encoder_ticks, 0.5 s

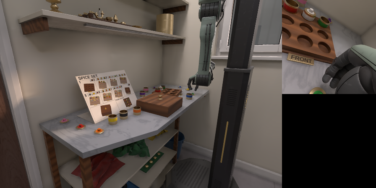R joints 80 -5 113 34 -90 -60, 264 -341 64, 1 0 -100, 97 -25 1, 32, tips 20 30 149, 31 82 150, 8 82 150, -13 48 80. Torso joints 740. Base. Camera -236 1053 402, 61 -74 -27, -77 -63 0
2958,1985,3335,2432,1021,1366,32,20,30,149,31,82,150,8,82,150,-13,48,80,740,0,0,2048

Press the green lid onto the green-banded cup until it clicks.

2957,1985,3327,2425,1028,1361,32,20,31,149,31,81,150,8,82,150,-13,48,80,740,0,0,2048
